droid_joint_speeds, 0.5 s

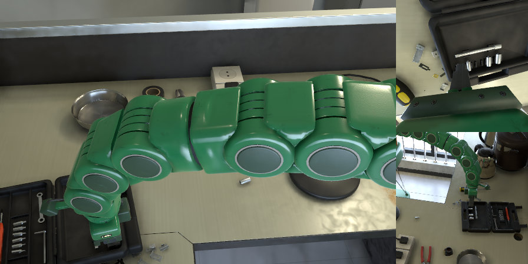R joints -53 24 -13 8 -2 23 158, 364 768 36, 17 3 -98, 97 18 18, 0. Camera -129 637 759, 73 -6 -68, -8 -100 0

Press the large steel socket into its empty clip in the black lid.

[0.00, 0.01, 0.00, -0.01, -0.01, 0.00, 0.01, 1.00]
